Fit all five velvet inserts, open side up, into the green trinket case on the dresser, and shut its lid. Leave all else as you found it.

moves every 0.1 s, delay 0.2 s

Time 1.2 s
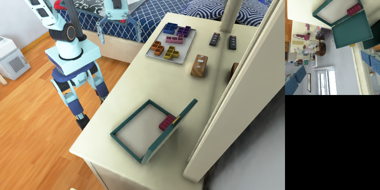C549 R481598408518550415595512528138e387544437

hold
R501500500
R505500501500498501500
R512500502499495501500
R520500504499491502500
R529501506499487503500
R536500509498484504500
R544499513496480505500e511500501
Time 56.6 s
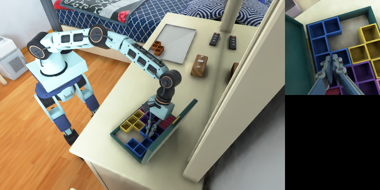C549 R511678348476593473425500567003e459600419

hold
R500500500500500500516
hold
hold
hold
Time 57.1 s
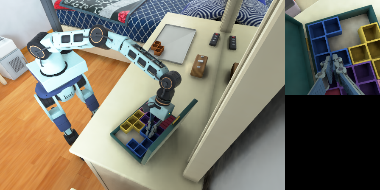C549 R511679348476593473425500567012e459600419

hold
R500496500
R500490500
R500482501500499500500
R500476503500498500500
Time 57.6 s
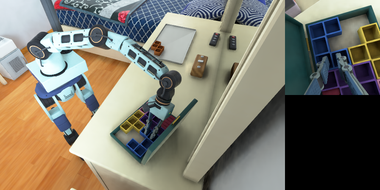C549 R511677348476593473425500567022e458600419

R502473517500492500500e497477524
R504472534500484500500
R506475551500477500500
R507480559500473501500
R507486562500469501500
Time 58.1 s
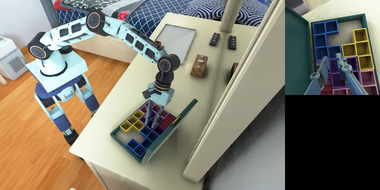C549 R513664361483593468412500548022e455584434

R508489563500467501500
R507490563500465500500
R507492561500464500500
R507494559500464501500
R508494559500464501500
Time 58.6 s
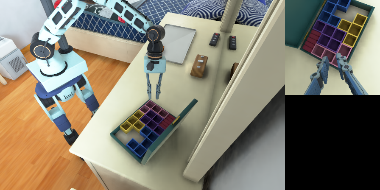C549 R516658395505593463401501487022e438563457

R507495557501464501500
R507496556501464501500
R507497555501465501500
R507498556501464500500
R506499556501464500500
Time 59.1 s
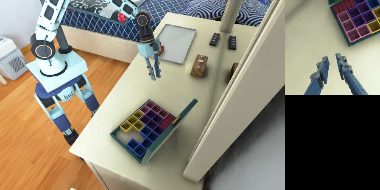C549 R519655426526593474431500428022e423552459

R506500554501464500500
R507501555501464501500
R506501556501464501500
R506502558501464500500
R507502559501463500500
